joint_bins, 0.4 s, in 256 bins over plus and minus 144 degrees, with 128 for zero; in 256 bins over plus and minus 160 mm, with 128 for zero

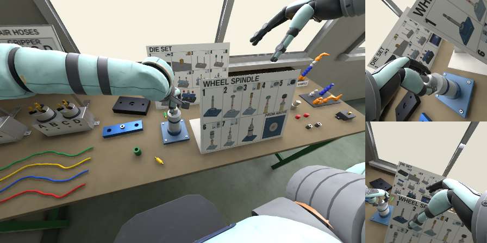R joints 127 119 -77 125 -95 88 -142, 378 -313 385, 12 46 -88, 97 -26 0, 81, tips 13 -10 103, 18 89 104, 3 90 105. L joints 113 30 -86 101 90 -71 90, 456 -117 159, -1 0 -100, -82 58 1, 30, tips 14 -18 104, 20 -61 105, 5 -61 105. Torso joints 225. Base. Head -19 44. Camera 146 -28 492, 57 -23 -79, -32 -95 5

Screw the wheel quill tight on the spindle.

128 128 128 128 128 128 128 255 128 128 128 128 128 128 128 128 128 139 118 119 120 144 111 168 64 127 125 128 128 132 128 128 132 128 128 128 128 128 128 128
